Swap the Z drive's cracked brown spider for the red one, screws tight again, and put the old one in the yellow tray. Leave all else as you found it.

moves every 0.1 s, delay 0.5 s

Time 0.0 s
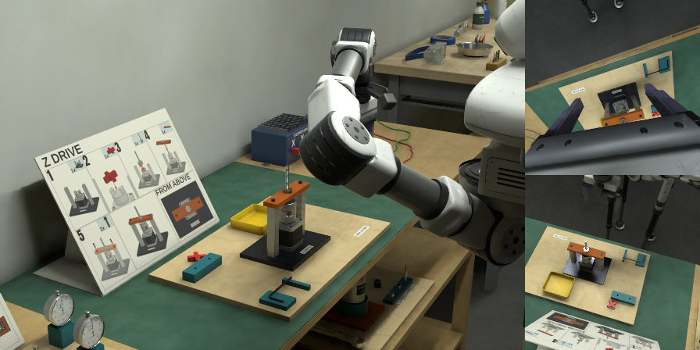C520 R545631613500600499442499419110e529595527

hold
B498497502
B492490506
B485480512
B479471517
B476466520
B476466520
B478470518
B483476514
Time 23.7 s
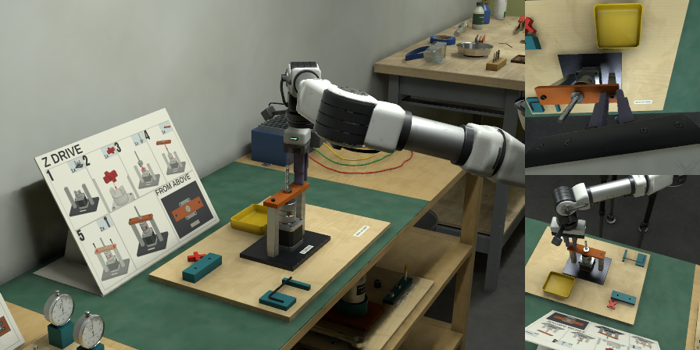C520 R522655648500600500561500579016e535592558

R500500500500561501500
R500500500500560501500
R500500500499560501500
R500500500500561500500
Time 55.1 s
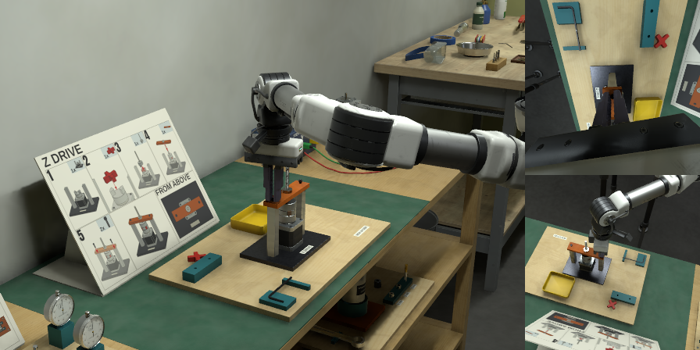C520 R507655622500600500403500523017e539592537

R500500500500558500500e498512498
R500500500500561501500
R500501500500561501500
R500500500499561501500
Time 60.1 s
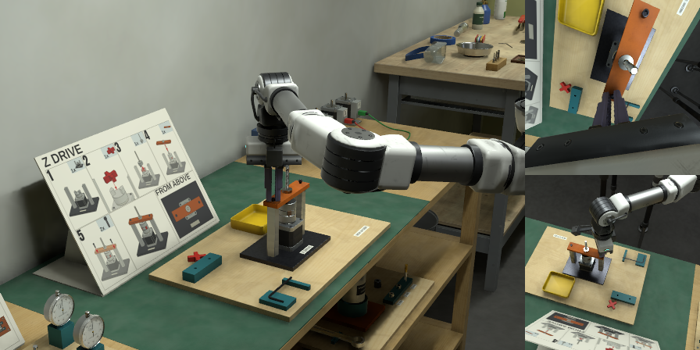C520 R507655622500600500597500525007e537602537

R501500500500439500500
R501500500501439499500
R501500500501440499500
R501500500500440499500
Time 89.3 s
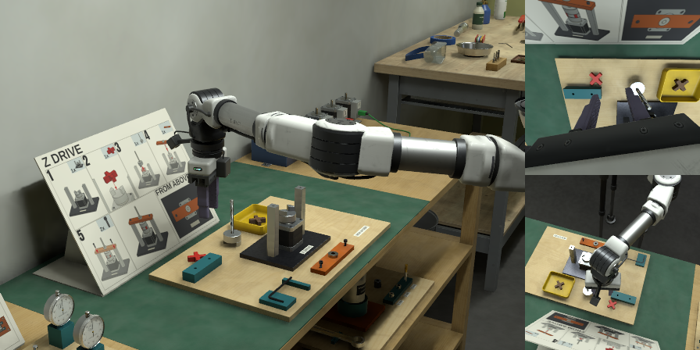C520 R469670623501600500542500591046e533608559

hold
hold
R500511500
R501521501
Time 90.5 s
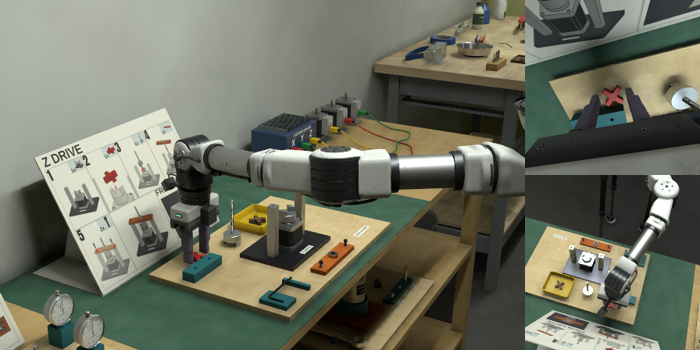C520 R467688620500600500551500586046e533618559

R501481501500502500500
R503463501500505500500
R509452503500515500500
R517450505500525500500
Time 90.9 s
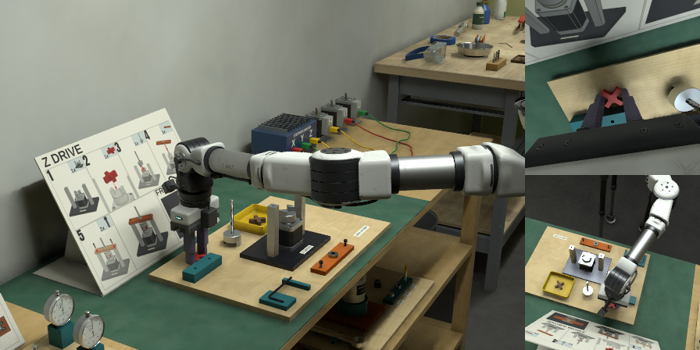C520 R467689619500600500551500586031e533618559

R524454507499533500500
R530461509499538499500
R534471511500540499500
R536478512500540500500e502493489
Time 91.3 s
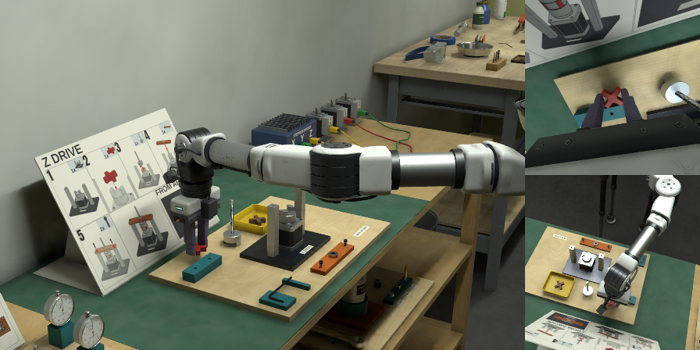C520 R468678620499600500556500583031e533611557

R539484512500540500500
R541489513500540499500
R545495514499539499500
R549502515499537500500
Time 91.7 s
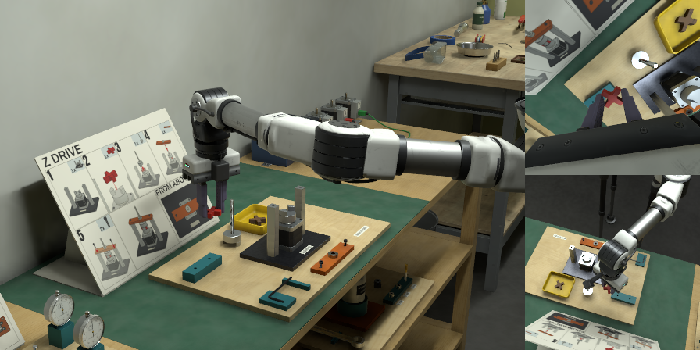C520 R480659624499600500592500538031e534602551

R545510514500529500500
R537518512500519499500
R523522507500510499500
R511521504
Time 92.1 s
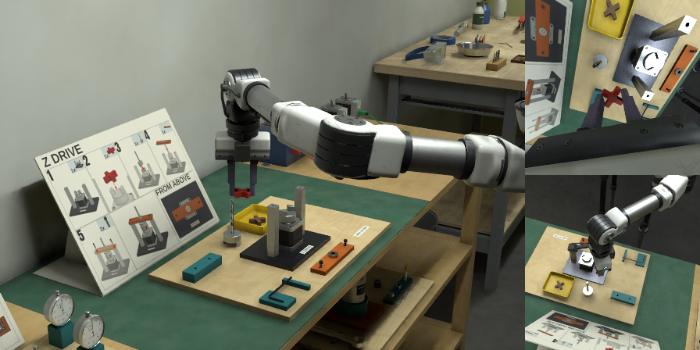C520 R495654628500600500599500487031e535600547

R503513501
R501504500500500500500
R500500500
hold
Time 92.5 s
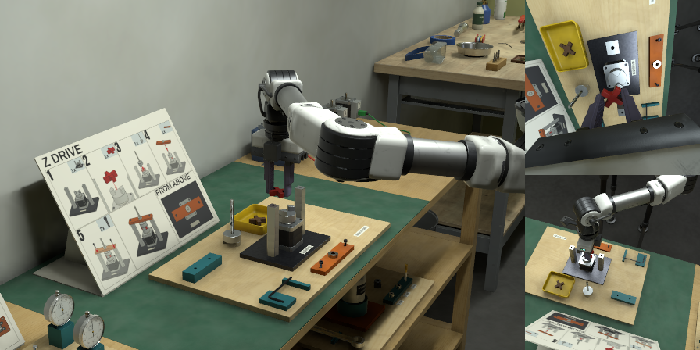C520 R513659634500600499587500451031e535603547

hold
R500501500
R500503500
R500504500
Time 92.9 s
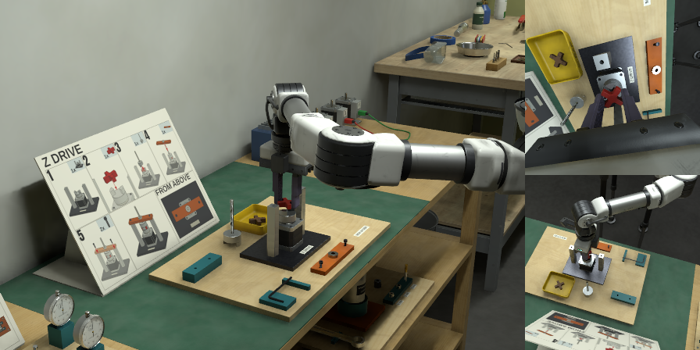C520 R514663634500600500587500450031e535605546

R500505500
R500506500
R500506500
R500506500
R500505500
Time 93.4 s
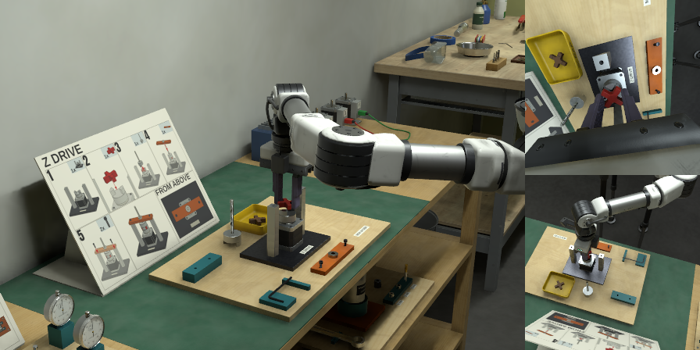C520 R514664634500600500587500450031e534605546

hold
hold
hold
hold
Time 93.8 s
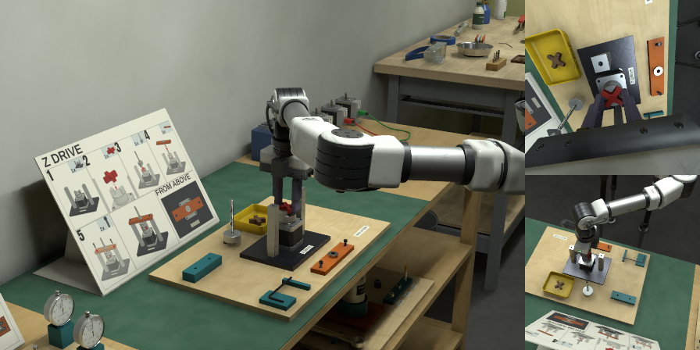C520 R514666635500600500587500450031e534606546

R500501500500500500513
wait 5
R499495500
R499486500
R495482501500500500482
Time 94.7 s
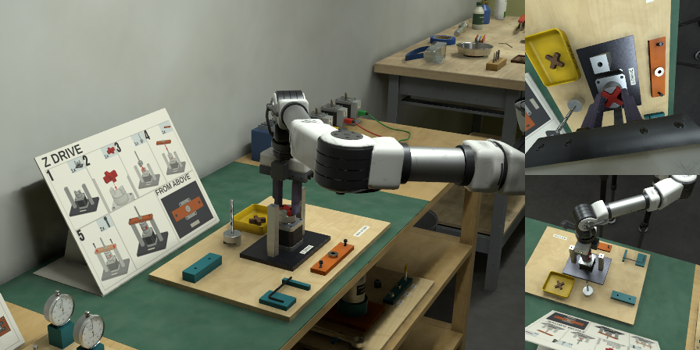C520 R514667635500600500587500450035e534607546

R489484502
R480486504
R472487506
R465489507
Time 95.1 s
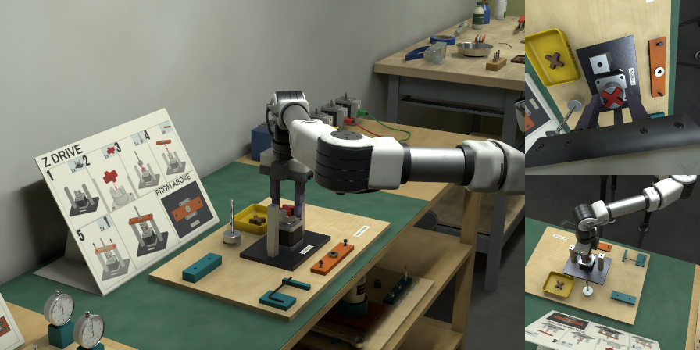C520 R514665635500600500587500450044e534605547

R459492508
R459496507
R464501506
R473506505
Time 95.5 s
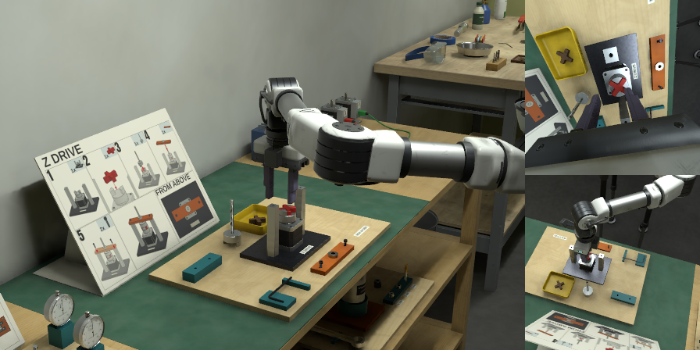C520 R508659636500600500587500450030e534603550

R482511504
R491511502
hold
R499501500
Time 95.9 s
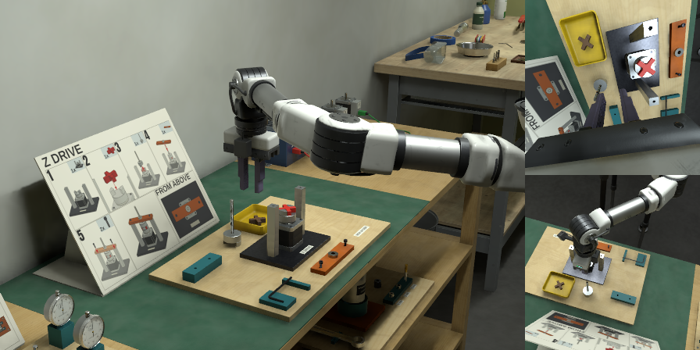C520 R490656639501600500587499450026e533603560

hold
hold
R500512500
R499523499
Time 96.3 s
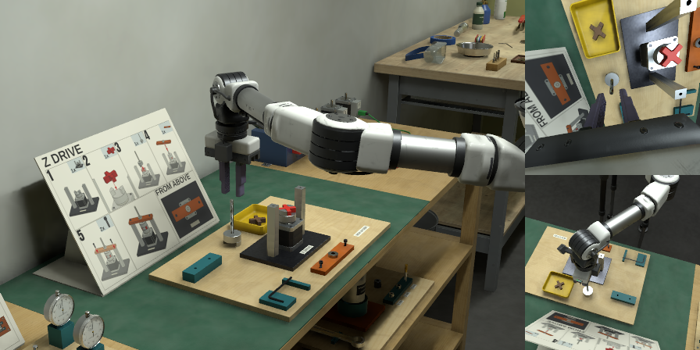C520 R485660640500600500587500450026e533605564

R499528499
R499525500
R500520500
R500514500
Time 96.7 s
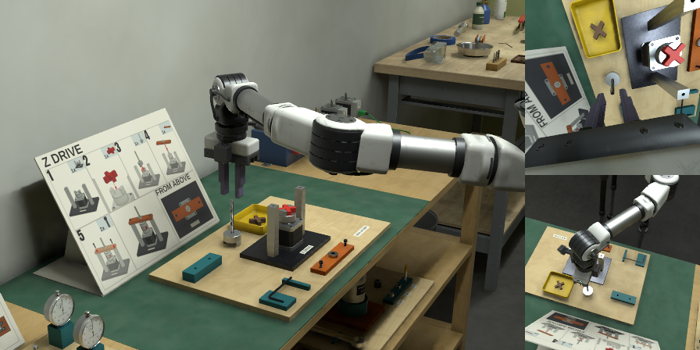C520 R485661640500600500587500450026e533605564

R500507500
hold
hold
R500500500500499500474
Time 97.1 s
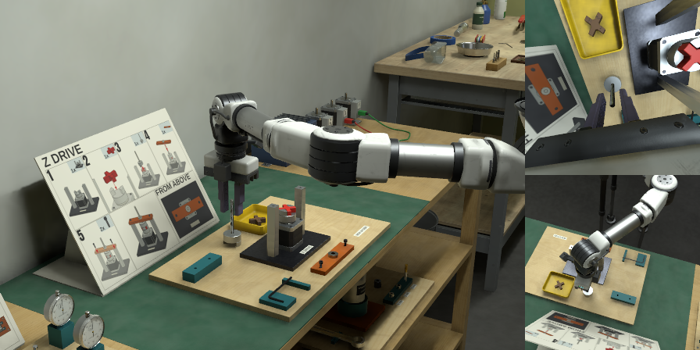C520 R485672640500600500587500450026e533611564

hold
R500500500500500500500
hold
hold
hold
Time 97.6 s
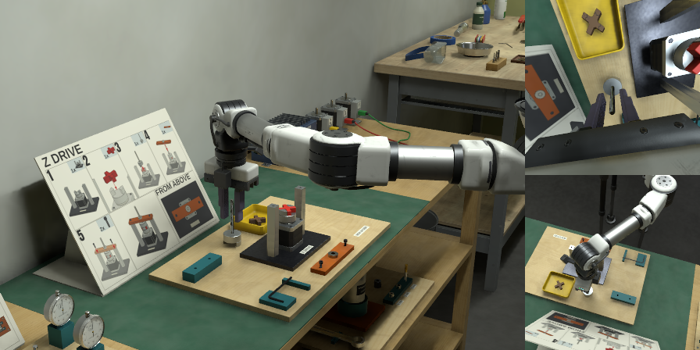C520 R484674640500600500587500451026e533612564

hold
hold
R501491500
R502475500
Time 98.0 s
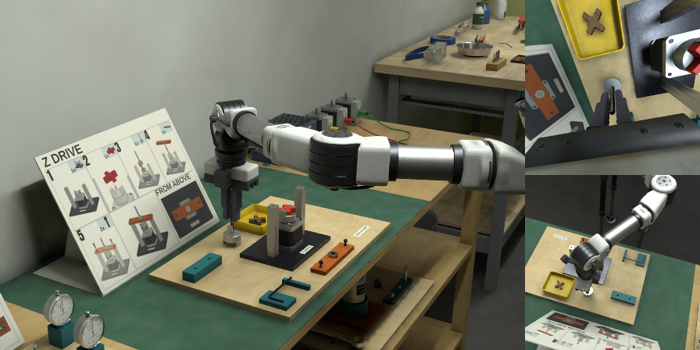C520 R485674640500600500587500451008e533612564

R508460499
R518454496
R527457495
R534462494
R539469493500501499500
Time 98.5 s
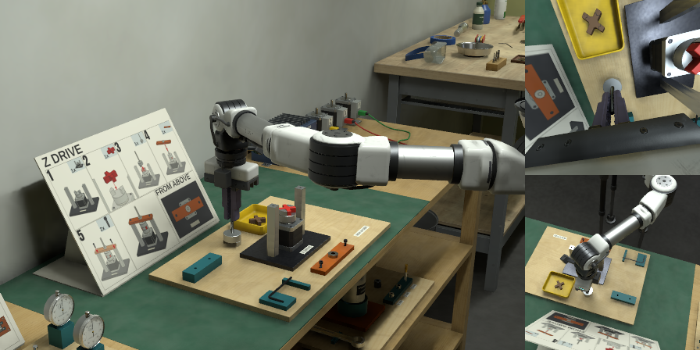C520 R485672640500600500587500451007e533609563

R540476492
R537485493e503494483
R532494495
R523504496
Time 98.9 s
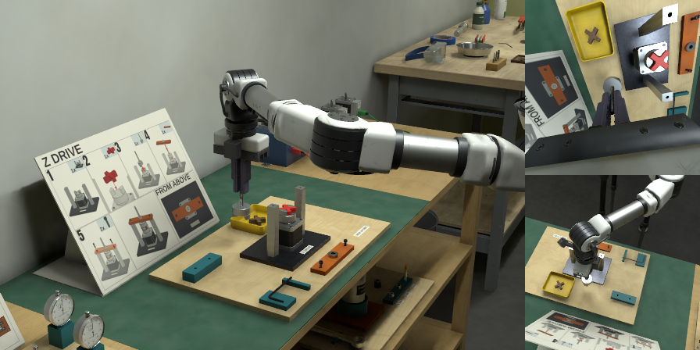C520 R495652638499600500587500451007e534599557

R513512497
R506513499
hold
hold
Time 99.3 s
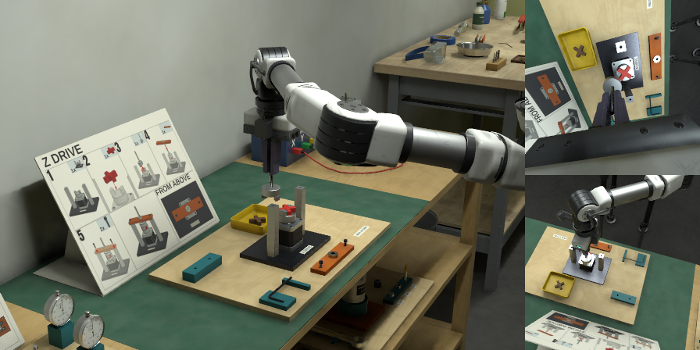C520 R511644635500600500587500450007e536596549

hold
R500501499
R499503499
R499504499
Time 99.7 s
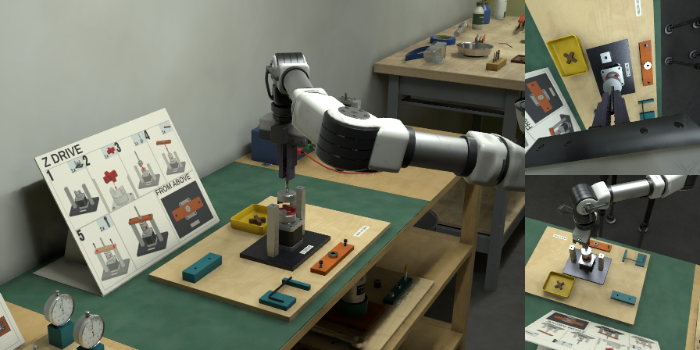C520 R514649635500600500586500450007e535597547

R500505500
R501505500
R500505500
R500505500
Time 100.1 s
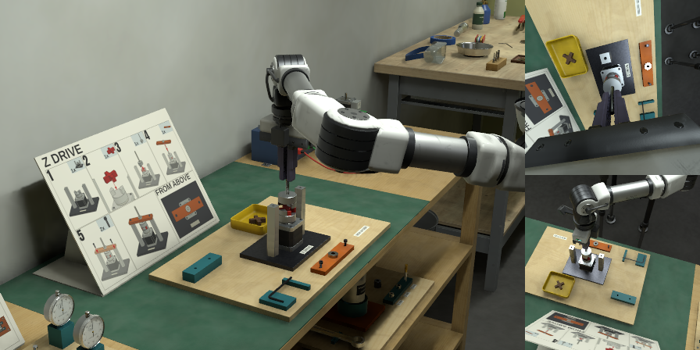C520 R514649634500600500587500450007e535598547

R500505500
hold
hold
R500501500500500500519
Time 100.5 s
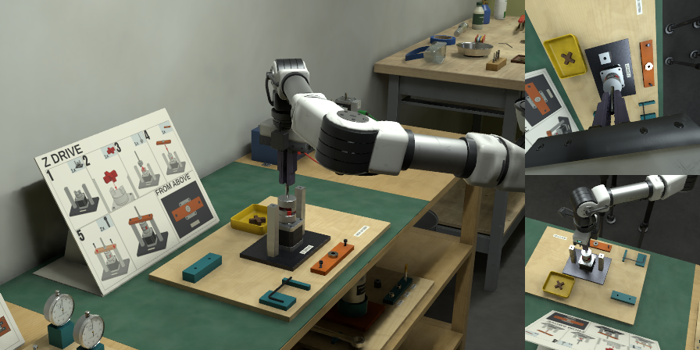C520 R514651634500600500586500450007e535599547

hold
hold
hold
R500497500
R500482500
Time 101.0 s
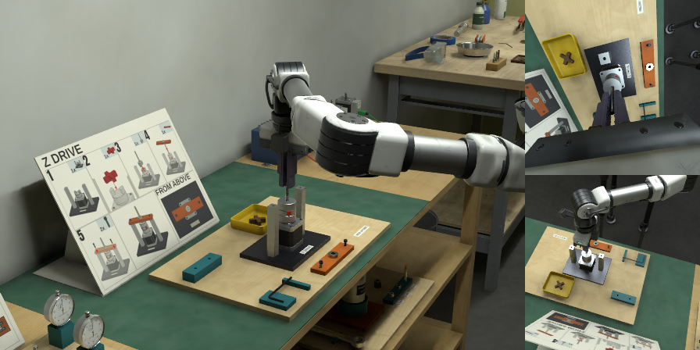C520 R514652634500600500587500450007e535599547

R500467500
R501460499
R503462499500500500522
R509472495
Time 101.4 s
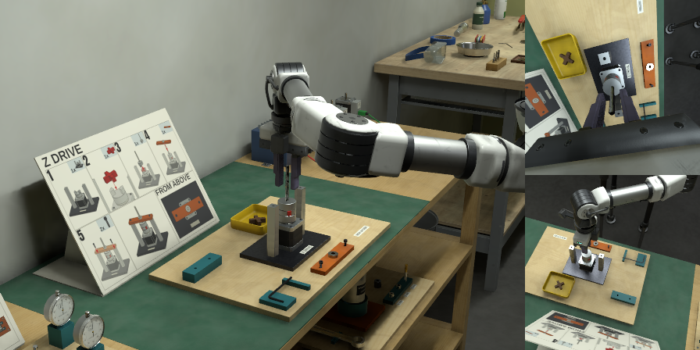C520 R514652634500600500587500450026e535599547

R515485491
R521500487
R525514485
R527528484
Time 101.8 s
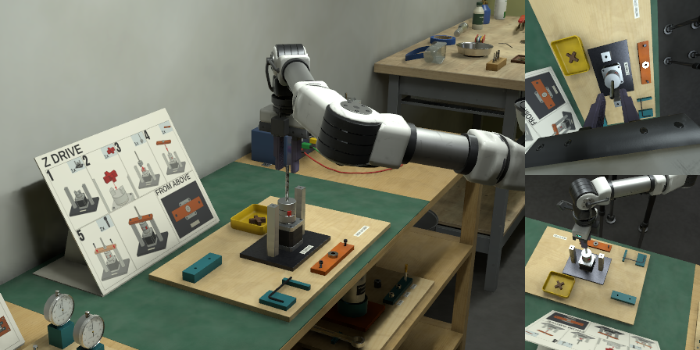C520 R515637634500600500587500450026e537592547

R527538484
R525545486
R522548488
R518550490
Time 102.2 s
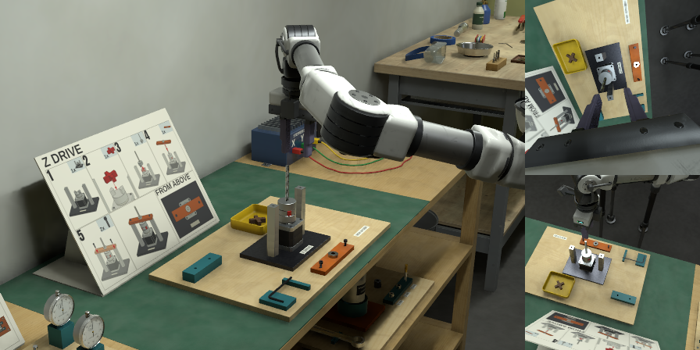C520 R523636629500600500587500450048e538591541

R514551492
R510550494
R507546496e499527496
R504536498e499523499
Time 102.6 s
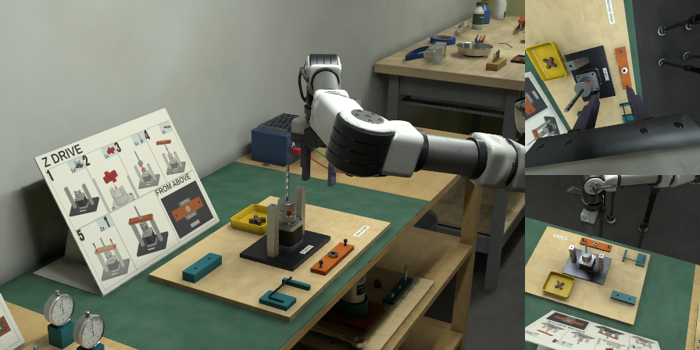C520 R533652624500600500587500450048e539598533

R501525500e499515502
R500513500e499506501
hold
hold
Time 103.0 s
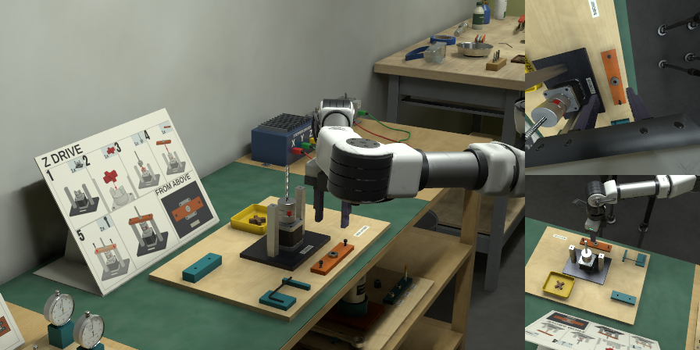C520 R538673620500600500587500450048e539609530

hold
R500507500
R500515501
R500516501
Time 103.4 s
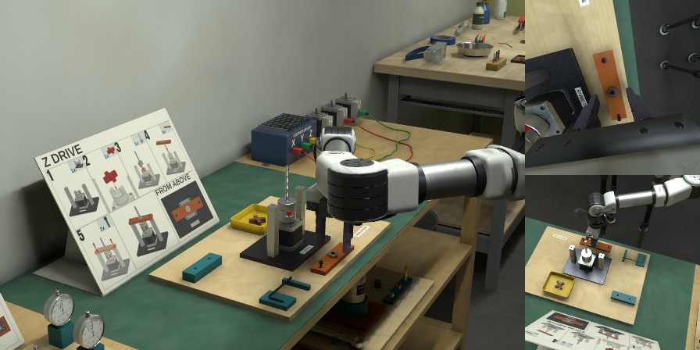C520 R539682620500600500587500450048e538613530

R500511500
R500505500
R500502500
hold
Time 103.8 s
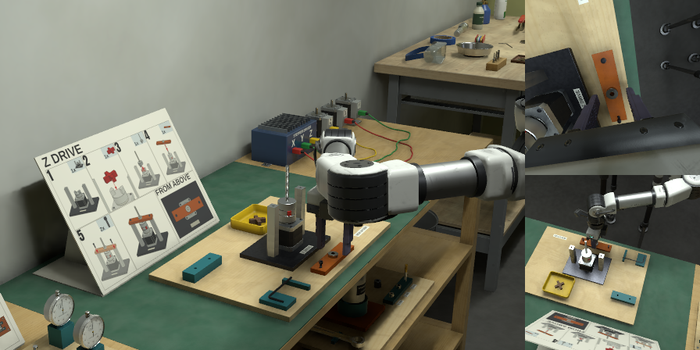C520 R539685620500600500587500450048e538614531

R500500500500500500460
R500500500500500500460
R500500500500500500460
hold
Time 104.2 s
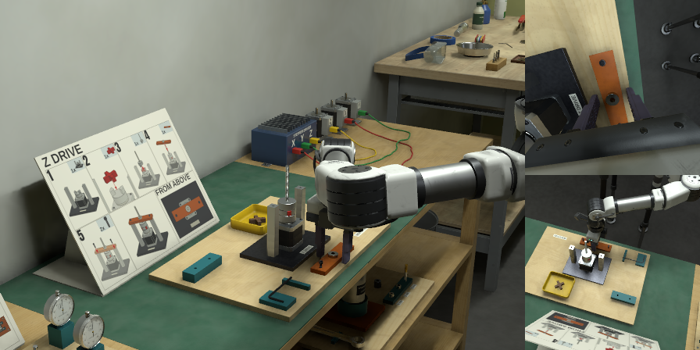C520 R539688620500600500587500450048e538616531

R500500500500500500464
hold
R500497500
R499482500
R497465501
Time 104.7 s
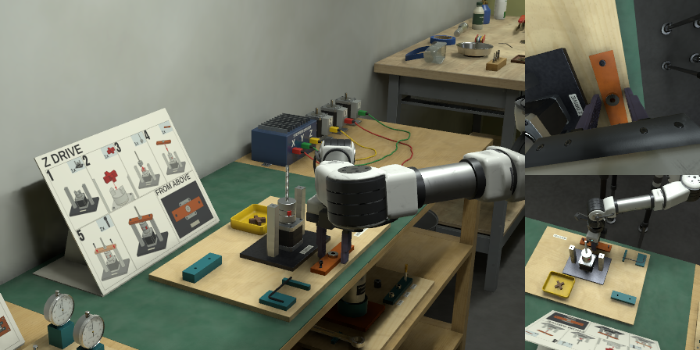C520 R539689620500600500587500450033e538616531

R494454503
R491449505
R489448507
R488448508
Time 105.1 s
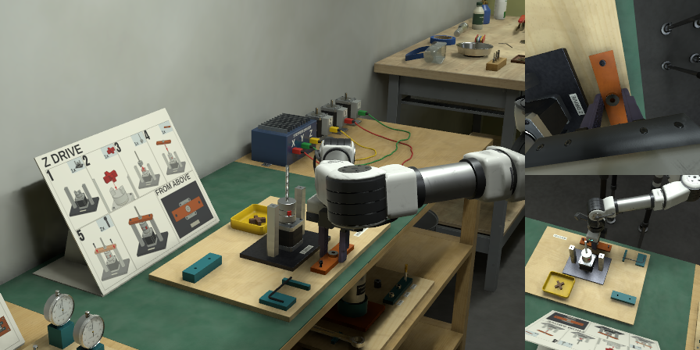C520 R538683621500600500587500450033e538614531

R487450507
R488453507
R489461507
R491468506
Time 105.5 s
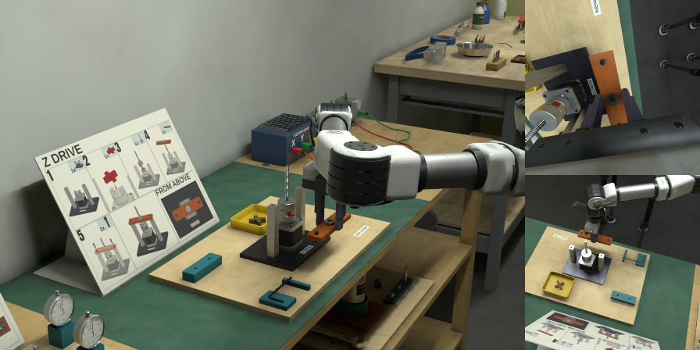C520 R535665622500600500587500450033e538603532

R492477504
R493484504
R496492502
hold
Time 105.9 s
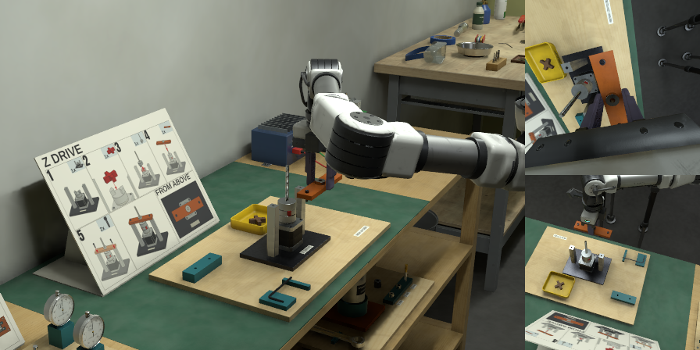C520 R530645626500600500587500450033e539594536

hold
hold
R486500508
R474501516
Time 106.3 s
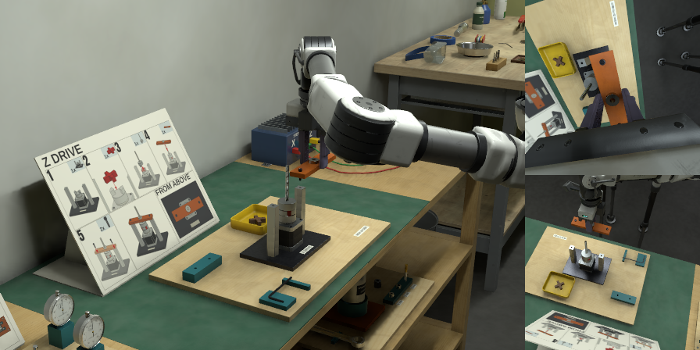C520 R527637627500600500586500450033e539590538

R472502517501500499500
R477503514
R484503509
R490505506
R495505503
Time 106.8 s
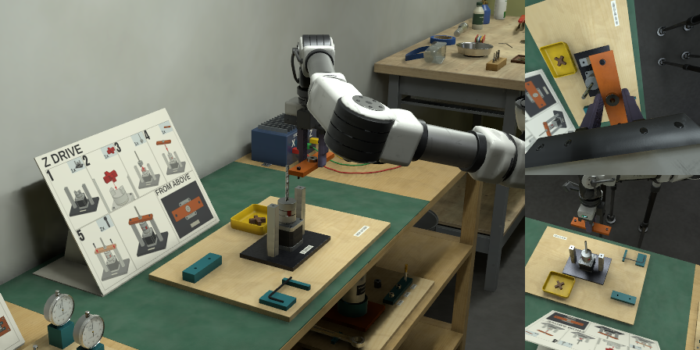C520 R522637630501600500587499450033e538591542

R499505501
R501506500e499507499
R500507500
R500505500
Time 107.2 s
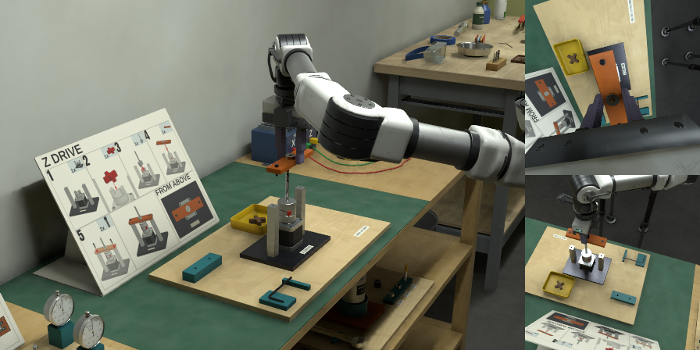C520 R515638634501600501587499450033e536592547

hold
R500500500
hold
R500502500
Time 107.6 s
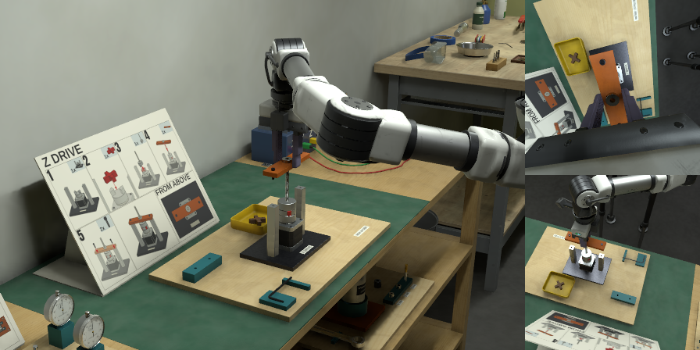C520 R514641635501600501587500450033e536595547

R500509500
R500517500
R500522500
R500522500
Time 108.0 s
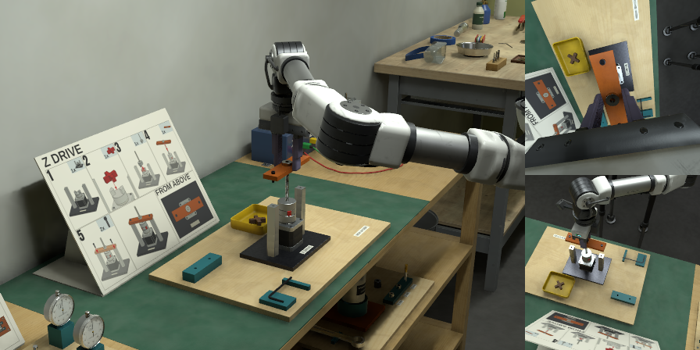C520 R514642635501600501587500450033e536595547

R500518500
R501513500
R500510500
R500508500
